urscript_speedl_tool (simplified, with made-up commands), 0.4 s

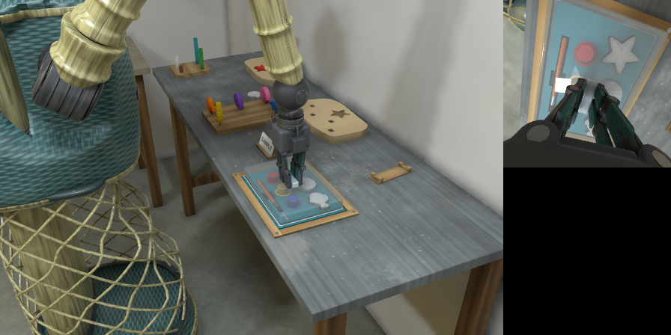R 76 663 1046, 1 100 0, 93 -1 37, 17. Base. Camera 1497, -2 52 86, 100 4 0

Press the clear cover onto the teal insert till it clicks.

speedl(in_tool([-0.001, 0.000, 0.002, 0.00, -0.01, 0.01]), a=5)
rq_move(186)
set_base([0.000, 0.000, 0.000])
